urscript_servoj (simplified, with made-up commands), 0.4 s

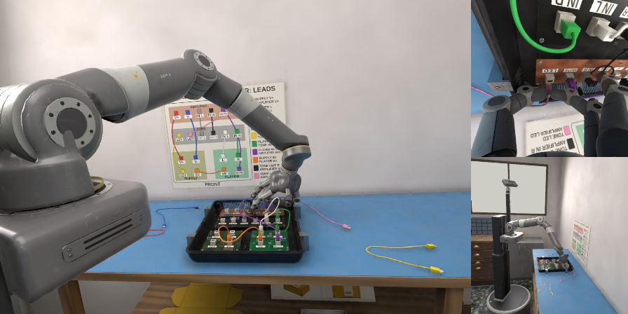R joints -6 71 -35 75 -76 -67 16, 779 -64 48, 33 40 -85, -47 86 22, 4, tips 0 -16 159, 30 96 176, 0 11 160, -30 94 176. Torso joints 886. Base. Camera -128 -424 437, 85 50 -19, 49 -87 -8
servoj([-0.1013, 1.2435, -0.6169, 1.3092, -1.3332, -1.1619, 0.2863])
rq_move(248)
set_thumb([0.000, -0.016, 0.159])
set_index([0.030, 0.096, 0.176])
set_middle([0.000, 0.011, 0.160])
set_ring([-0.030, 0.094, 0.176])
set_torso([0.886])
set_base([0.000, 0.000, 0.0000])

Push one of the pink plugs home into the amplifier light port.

servoj([-0.1905, 1.2484, -0.7088, 1.2875, -1.4734, -1.1433, 0.4851])
rq_move(255)
set_thumb([0.000, -0.009, 0.155])
set_index([0.030, 0.094, 0.177])
set_middle([0.000, 0.002, 0.156])
set_ring([-0.030, 0.094, 0.177])
set_base([0.000, 0.000, 0.0001])
